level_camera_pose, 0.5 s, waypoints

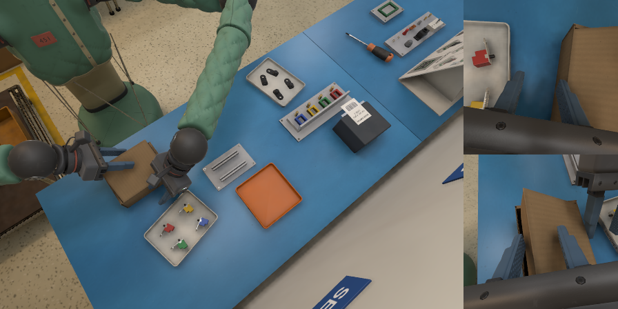R -277 692 253, 68 68 28, 58 -26 -77, 45. L -188 737 166, -50 79 -36, -60 -1 80, 45. Base. Camera 1692, 3 93 36, 100 -3 0
R431673313568568528558474423045 L453684292450579464440499580045 B500500500

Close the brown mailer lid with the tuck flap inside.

R431675313568568527558474423044
